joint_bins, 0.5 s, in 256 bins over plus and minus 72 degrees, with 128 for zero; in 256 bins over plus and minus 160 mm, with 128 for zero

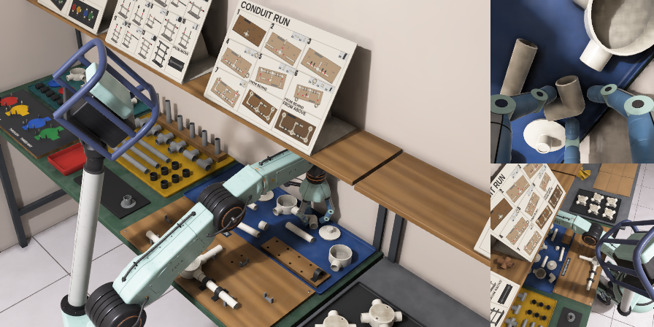R joints -18 41 36 -4 89 -4, 632 192 26, 0 1 -100, 93 38 0, 42, tips 0 -29 146, 25 14 147, -26 15 147. Torso joints 17. Base. Camera -88 -1115 1294, 29 76 -58, 93 -36 0

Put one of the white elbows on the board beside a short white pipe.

128 128 128 128 128 128 67 128 133 128 124 126 128 132 126 128 128 128 128 128
